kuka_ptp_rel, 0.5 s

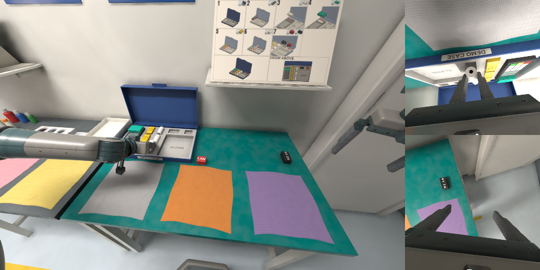R joints 106 78 -85 120 -86 102 -113, 479 -471 209, 15 -7 -99, -42 -91 0, 128. L joints 101 65 -123 135 22 -63 -86, 606 327 64, 76 0 -64, 0 100 0, 28. Torso joints 595. Base. Head 6 40. Camera 139 8 549, 76 8 -65, 11 -99 0

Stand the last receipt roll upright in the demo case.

L: PTP_REL {A1 -0.14, A2 -0.25, A3 0.07, A4 -0.21, A5 -0.03, A6 0.01, A7 0.12}
L: GRIP(18.3)
